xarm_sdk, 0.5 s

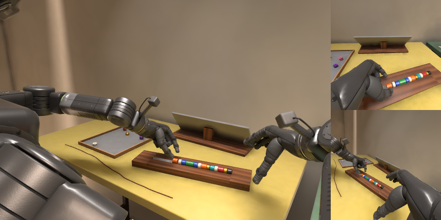R 546 -293 134, 1 58 -81, 81 47 35, 96, tips 15 -12 123, 21 106 124, 4 106 125, -13 107 122, -28 104 102. L 596 -23 57, 13 -57 -81, -97 -25 2, 21, tips 15 -21 124, 15 -71 125, 6 -43 73, -10 -40 65, -21 -39 59. Base. Camera -7 -450 407, 76 59 -27, 61 -79 0
right.set_servo_cartesian([545.6, -292.5, 134.1, 157.0, -27.8, 131.5])
right.set_gripper_position(850)
right.move_thumb(15.0, -12.1, 123.1)
right.move_index(21.1, 105.7, 124.2)
right.move_middle(4.0, 106.3, 125.3)
right.move_ring(-12.5, 106.7, 121.6)
right.move_little(-28.1, 104.4, 102.2)
left.set_servo_cartesian([595.5, -22.7, 56.7, 178.8, -36.1, -74.7])
left.set_gripper_position(183)
left.move_thumb(14.9, -21.5, 124.4)
left.move_index(14.9, -70.9, 125.4)
left.move_middle(6.3, -43.4, 72.9)
left.move_ring(-10.0, -40.3, 65.2)
left.move_little(-21.4, -39.0, 58.7)
base.move(0.0, 0.0, 0.0)

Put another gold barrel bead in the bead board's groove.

right.set_servo_cartesian([545.6, -292.6, 134.1, 157.0, -27.8, 131.5])
left.set_servo_cartesian([624.6, 64.2, 69.8, 180.0, -12.4, -76.3])
left.set_gripper_position(192)
left.move_thumb(15.0, -21.2, 124.4)
left.move_index(14.7, -71.5, 125.4)
left.move_middle(6.3, -43.6, 73.6)
left.move_ring(-10.0, -40.4, 65.3)
left.move_little(-21.1, -39.1, 58.7)
base.move(0.1, 0.1, 0.0)
